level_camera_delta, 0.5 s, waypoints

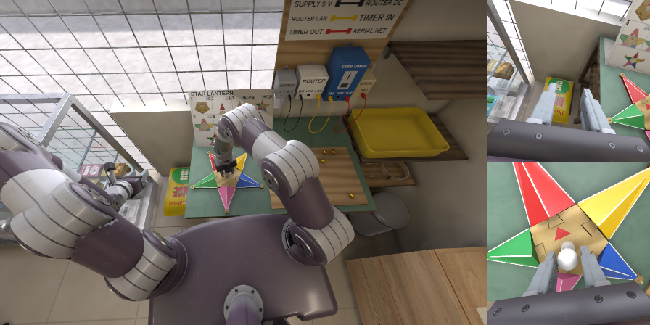R -80 824 426, 0 100 0, 93 0 36, 38. L -416 684 346, -5 62 78, 100 0 7, 40. Base. Camera 884, 0 86 50, 100 0 0

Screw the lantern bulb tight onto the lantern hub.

R500500500500501500489 L500500500500500500500 B500500500
